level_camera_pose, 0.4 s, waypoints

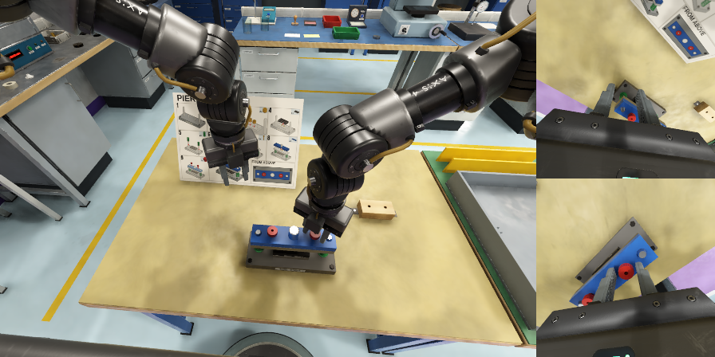R 113 495 259, 0 100 0, 82 0 -57, 35. L -81 418 369, 0 100 0, 94 0 35, 38. Base. Camera 629, 0 75 66, 100 0 0
R528624315500600500582500443035 L480605342500600500594500535038 B500500500

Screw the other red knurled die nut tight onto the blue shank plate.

R528624315500600500599500483001 L480604342499600500594500534038
